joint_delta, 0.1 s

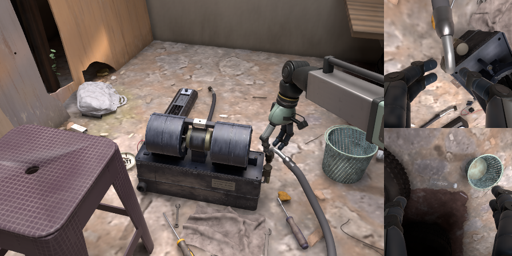R joints -25 100 255 0 -100 -65, 655 107 410, 0 0 -100, 0 100 0, 126, tips 0 -75 146, 12 74 147, -12 74 147. L joints 33 79 195 -10 -81 -71, 525 527 178, -13 12 -98, -75 64 17, 33, tips 0 25 146, 12 -24 146, -12 -24 146. Torso joints 30. Camera -313 536 857, 77 23 -60, 27 -96 -1

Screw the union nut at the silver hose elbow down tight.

L503483503499518501501t500500500i500500500m500500500
